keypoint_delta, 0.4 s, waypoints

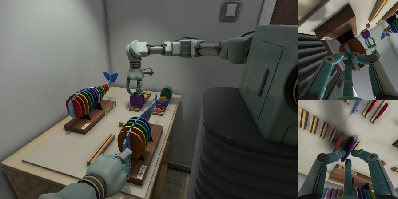R -71 366 840, 0 100 0, -29 0 -96, 19, tips 0 -17 147, 15 9 147, -16 9 146. L -65 357 351, 28 36 89, -95 1 30, 0, tips 0 12 145, 5 -2 145, -5 -2 145. Base. Camera 472, 1 43 90, 100 -1 0

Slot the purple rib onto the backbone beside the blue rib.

R500500500496500486505500515t500510500i493496500m506496500 L500500500477500508524500493t500478486i473515475m527515475
